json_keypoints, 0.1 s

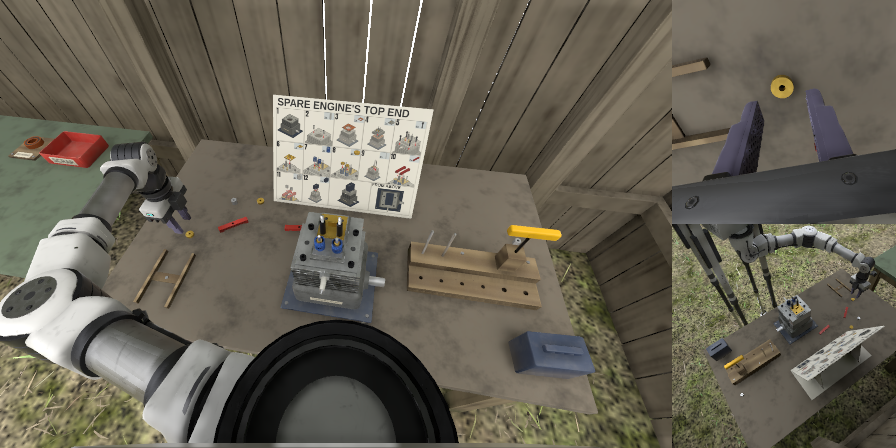R 709 416 57, 0 -1 -100, 99 -15 0, 36. Base. Head 0 54. Camera 243 0 695, 59 0 -81, 0 -100 0
{"arm": {"points": [709.7, 417.4, 177.2, 681.8, 420.2, 57.2, 737.0, 411.7, 57.2]}, "base": [0.0, 0.0, 0.000], "head": [0.000, 0.944]}

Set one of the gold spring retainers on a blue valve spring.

{"arm": {"points": [708.7, 416.4, 169.2, 680.8, 419.3, 49.2, 736.0, 410.8, 49.2]}, "base": [-0.1, -0.2, 0.000]}
